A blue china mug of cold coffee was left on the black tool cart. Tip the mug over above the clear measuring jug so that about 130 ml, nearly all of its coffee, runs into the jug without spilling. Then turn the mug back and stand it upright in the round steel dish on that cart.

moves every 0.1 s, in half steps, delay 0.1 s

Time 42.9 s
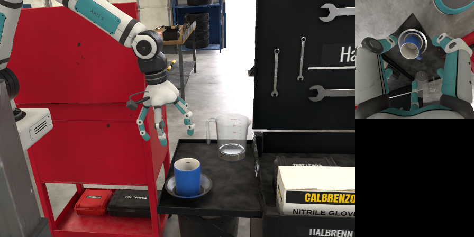C522 R486598472516599498522499598121t500431647i565479647m540556647r460556647l435479646e389484490

hold
hold
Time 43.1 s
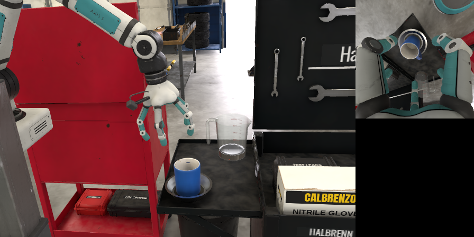C522 R485598472516599498522499598121t500431647i565479647m540556647r460556647l435479646e389484490

hold
hold
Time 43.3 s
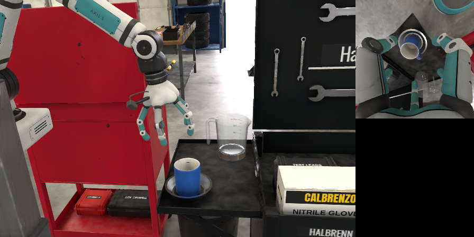C522 R486598472516599498522499598121t500431647i565479647m540556647r460556647l435479646e389484490

hold
hold
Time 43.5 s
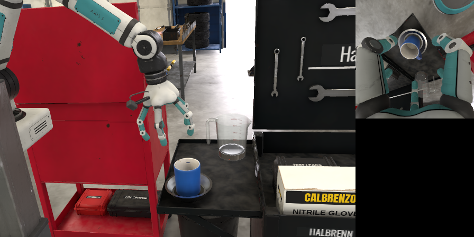C522 R486598472516599498522499598121t500431647i565479647m540556647r460556647l435479646e389484490

hold
hold
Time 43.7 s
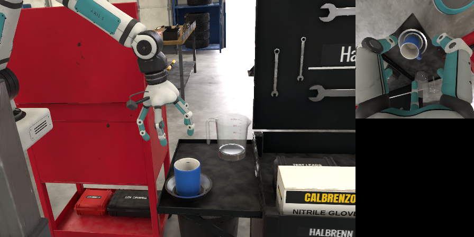C522 R486598472516599498522499598121t500431647i565479647m540556647r460556647l435479646e389484490

hold
hold
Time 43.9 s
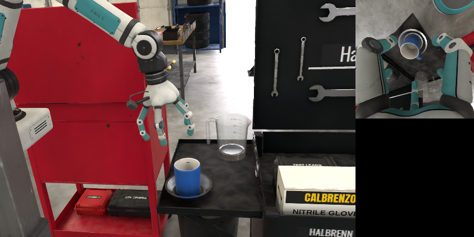C522 R486598472516599498522499598121t500431647i565479647m540556647r460556647l435479646e389484490

hold
hold
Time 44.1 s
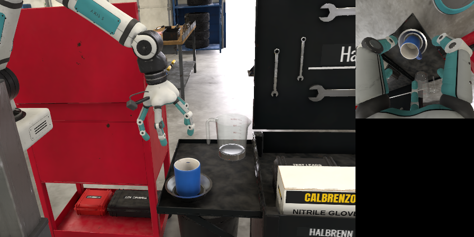C522 R486598472516599498522499598121t500431647i565479647m540556647r460556647l435479646e389484490

done
